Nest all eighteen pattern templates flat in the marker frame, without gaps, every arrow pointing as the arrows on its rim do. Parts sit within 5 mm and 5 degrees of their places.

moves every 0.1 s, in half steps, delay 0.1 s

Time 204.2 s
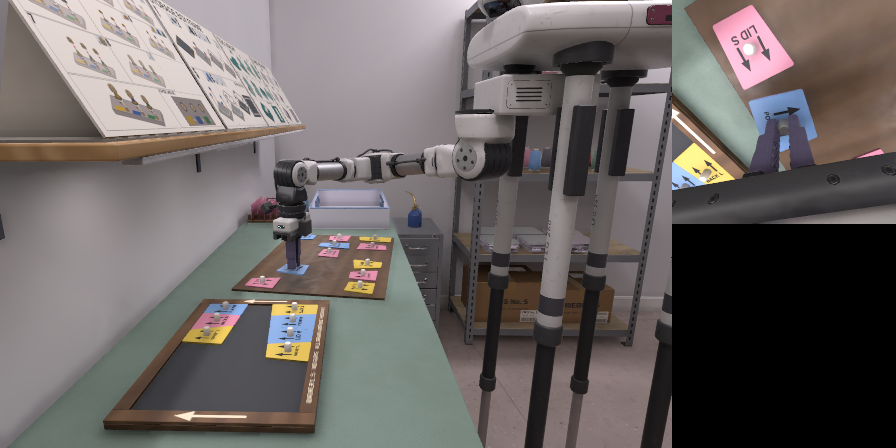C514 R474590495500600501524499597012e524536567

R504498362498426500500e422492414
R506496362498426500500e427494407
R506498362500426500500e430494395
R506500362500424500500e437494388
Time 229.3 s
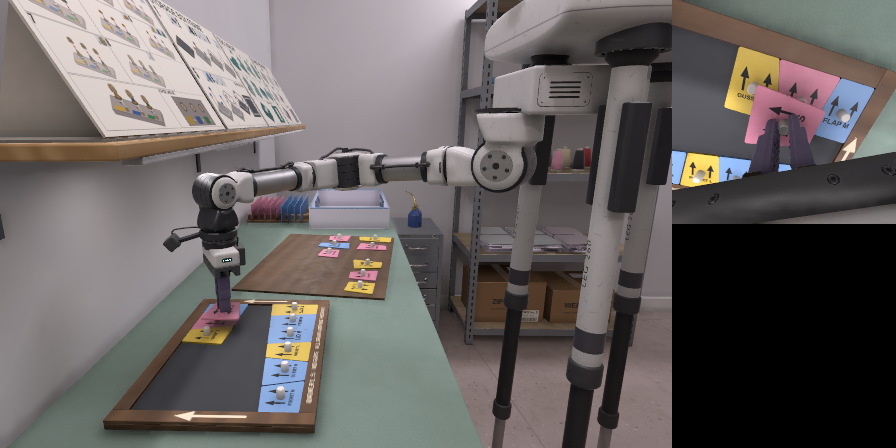C514 R445592443500600500456500590012e506531510

R494500469500554500500
R491502461500576500500e482504466
R488502448500588500500e479500457
R485502442500592502500e478504451
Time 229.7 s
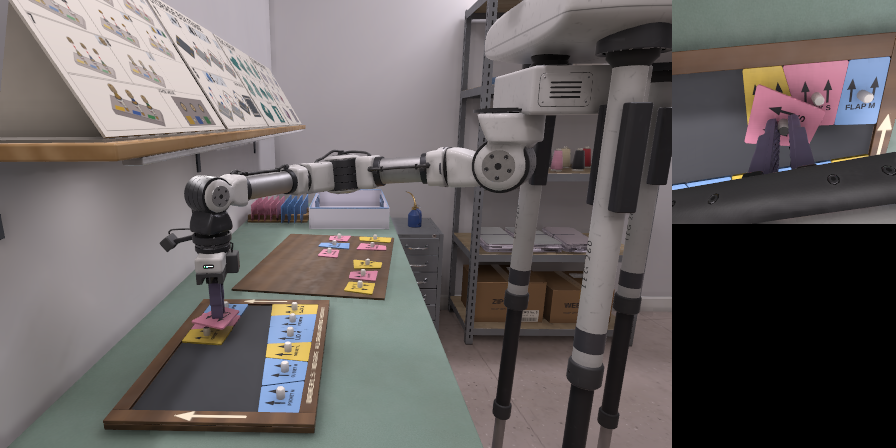C514 R443592435500600501504499600012e503532502

R485502440500594502500e480508449
R487504442500596502500e482508449
R488504448500592500500e484504452
R489504454500586500500e487508456
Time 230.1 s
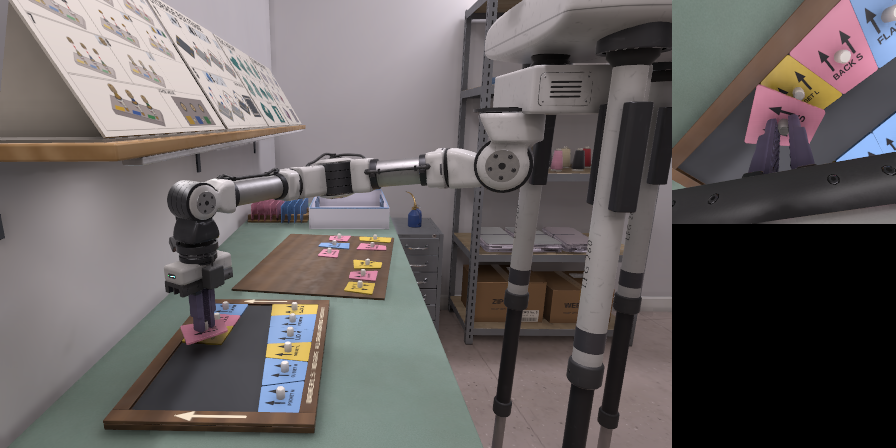C514 R440593424500600501560499580012e500533494

R492502467500564502500e491502471
R497502477500540502500
R497502490498520500500
R499502494498508500500
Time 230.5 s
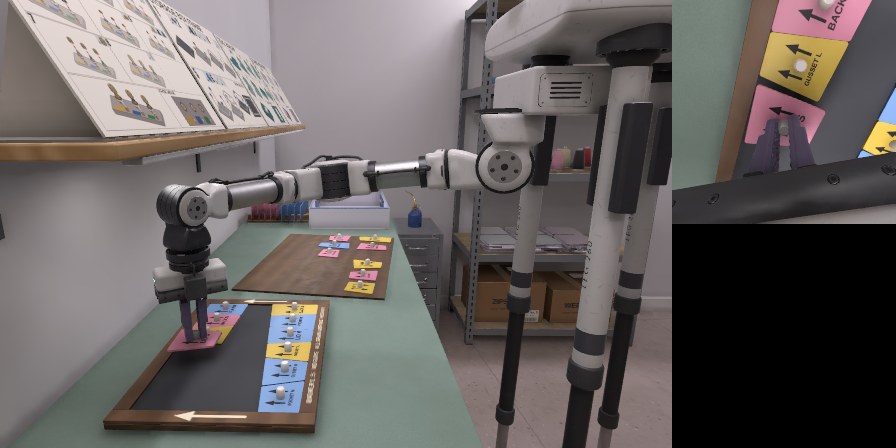C514 R439593417500600500587500548012e497534487

hold
hold
hold
R500508502500502500500
R500516502
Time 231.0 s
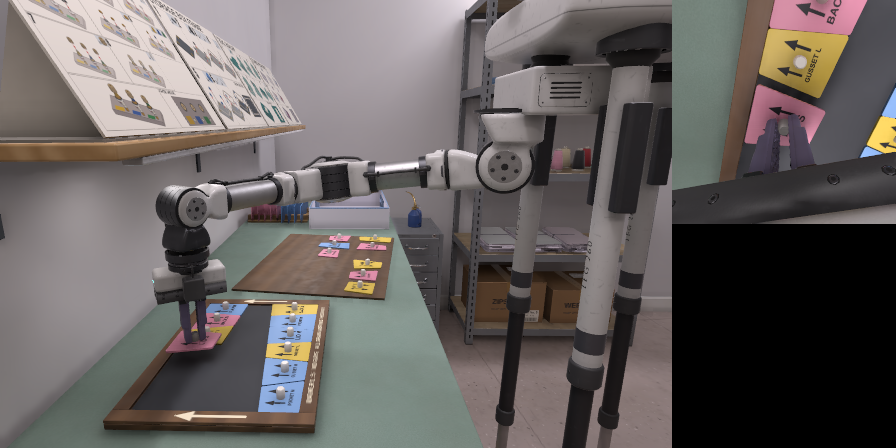C514 R439594417500600500588500548012e497535487

R500520502
R498520500
R500518500
R500514500
